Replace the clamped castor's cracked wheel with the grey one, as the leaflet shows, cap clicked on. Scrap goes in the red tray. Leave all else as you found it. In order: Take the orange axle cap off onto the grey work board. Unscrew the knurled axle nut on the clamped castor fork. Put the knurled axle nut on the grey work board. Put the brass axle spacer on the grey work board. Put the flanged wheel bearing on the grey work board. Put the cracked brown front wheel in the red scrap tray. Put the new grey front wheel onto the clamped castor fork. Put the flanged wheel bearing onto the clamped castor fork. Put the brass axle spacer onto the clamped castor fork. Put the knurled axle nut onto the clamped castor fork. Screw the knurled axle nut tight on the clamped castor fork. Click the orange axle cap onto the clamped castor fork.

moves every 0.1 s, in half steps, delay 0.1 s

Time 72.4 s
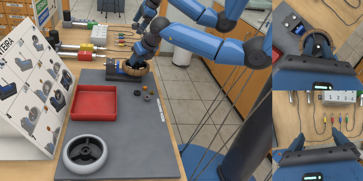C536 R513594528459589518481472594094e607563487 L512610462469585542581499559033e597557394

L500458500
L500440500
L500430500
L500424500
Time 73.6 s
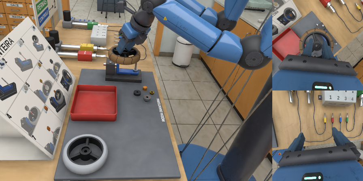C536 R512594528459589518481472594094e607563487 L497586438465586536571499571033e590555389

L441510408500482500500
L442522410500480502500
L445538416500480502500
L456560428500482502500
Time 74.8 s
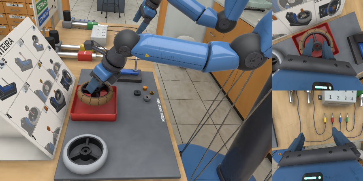C536 R512594528459589518481472594094e607563487 L476608405454586524547500588033e582552381

L500536502
L502544500
L502540500
L502530500
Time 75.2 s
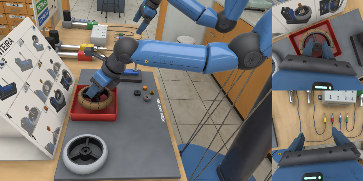C536 R512594528459589518481472594094e607563487 L476615405454586524547500588033e581551381

L500520500500500500513
L500510500
hold
hold
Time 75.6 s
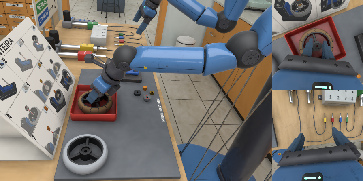C536 R512594528459589518481472594094e607563487 L475620405454585525547500588033e579550381

hold
hold
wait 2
L502488500
L501474496500498500500
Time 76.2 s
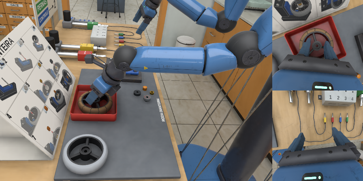C536 R512594528459589518481472594094e607563487 L476620405454586524547500588046e580551381

L501466467500492500500
L501466436500486500500
L500476416500484500500
L502488405500484500500
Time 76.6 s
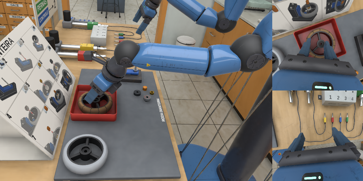C536 R512594528459589518481472594094e607563487 L476613398453586522542500591046e583552379

L501494402500482500500
L501498402500482500500
L501500402500482500500
L504502403500482500500
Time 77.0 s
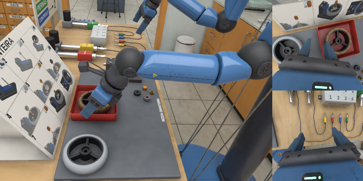C536 R512594528459589518481472594094e607563487 L476612377450585516530500595046e585554373

L502502405500482502500
L503506409498482502500
L501510428498486502500
L500512453500492500500
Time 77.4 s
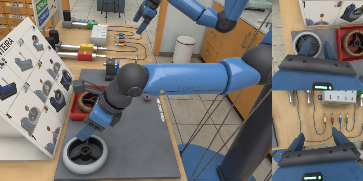C536 R512594528459589518481472594094e607563487 L477613356448585509516500599046e585554367

L501506477500496500500
hold
hold
L500500502
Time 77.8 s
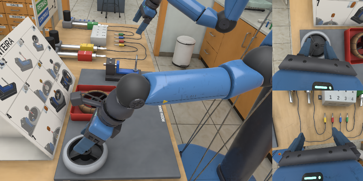C536 R512594528459589518481472594094e607563487 L477614349447585507513499599046e585553365

L500502500
L500516500
L500530500
L498532500
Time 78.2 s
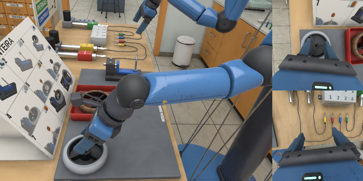C536 R512594528459589518481472594094e607563487 L477616350447585507513500599046e584553365

L500522500
L502512500
hold
hold
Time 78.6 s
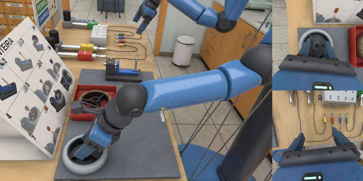C536 R512594528459589518481472594094e607563487 L477621350447585507513500599046e583552364

L500500500500500500460
L500500500500500500460
L500500500500500500460
hold
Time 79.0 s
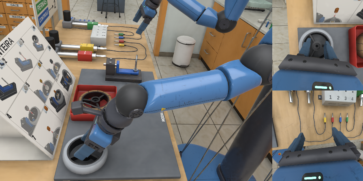C536 R512594528459589518481472594094e607563487 L477621350447585507513500599045e583552364

L500500500500500500462
hold
hold
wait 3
L500482500
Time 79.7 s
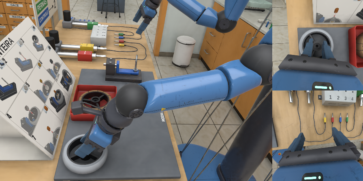C536 R512594528459589518481472594094e607563487 L477621350447585507513499599033e583552364

L500462500
L501436504498506498500
L505420513498512498500
L508410529500516498500
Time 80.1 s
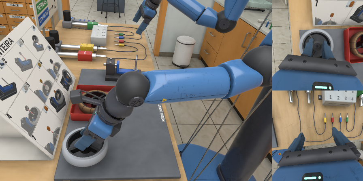C536 R512594528459589518481472594094e607563487 L477611350448585508516500599033e585553365

L514410546499518496500
L521424567499520496500
L526442584500520498500
L528460594500520498500
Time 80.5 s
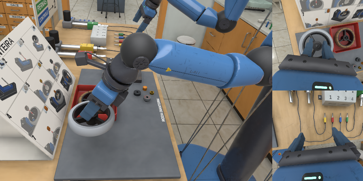C536 R512594528459589518481472594094e607563487 L481594362452587514529501596033e587554367

L532476600502520498500
L532486603502520500500
L533494605500520500500
L532498603500520500500
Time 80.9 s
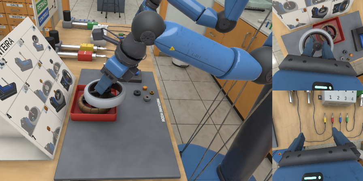C536 R512594528459589518481472594094e607563487 L488589384455587521543500590033e591557373

L532498602502520498500
L532498603502518500500
L532498603502518502500
L534498601502520500500
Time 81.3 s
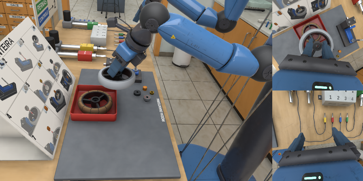C536 R512594528459589518481472594094e607563487 L495589407459587527555500584033e595558379

L534498601502520500500
L532498602502520502500
L532498602502520502500
L532498602502518502500
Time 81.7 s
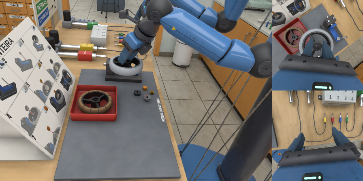C536 R512594528459589518481472594094e607563487 L502589429463587534567500574033e597559384

L532498602502518502500
L534500601502518502500
L533500595503518503500
L525504577503516503500
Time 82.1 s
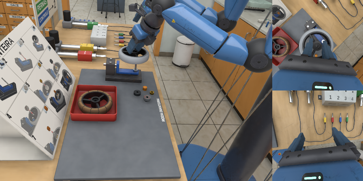C536 R512594528459589518481472594094e607563487 L509590452467586540577500564033e597558391

L518504553502510502500
L510502527
hold
hold
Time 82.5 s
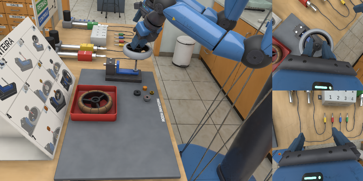C536 R512594528459589518481472594094e607563487 L512591462468585542580500560033e597557395

hold
L500498500500502500500
L500502500
L500506500500500500500
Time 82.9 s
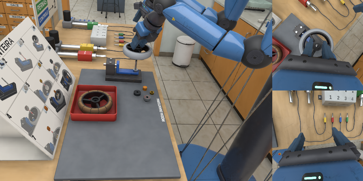C536 R512594528459589518481472594094e607563487 L512591462469585543581500559033e597557394

L502510498
L502512498
L502510500
hold
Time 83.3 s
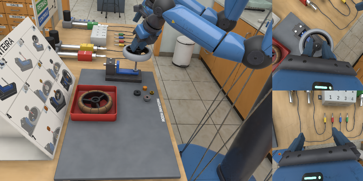C536 R512594528459589518481472594094e607563487 L512593461469585543581500559033e597557394

hold
hold
L500510500
L500520498
L500524498
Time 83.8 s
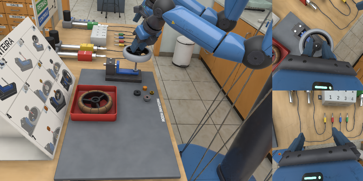C536 R512594528459589518481472594094e607563487 L512595462469585543581500559033e597557394

L502522500
L503516497
L505508495
L504502501
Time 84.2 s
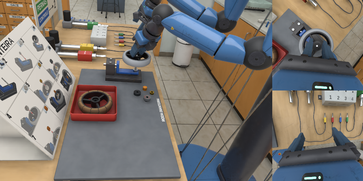C536 R512594528459589518481472594094e607563487 L512600461469585543581500559033e598557394

L503502505
L499500506
L495500503
L496500499
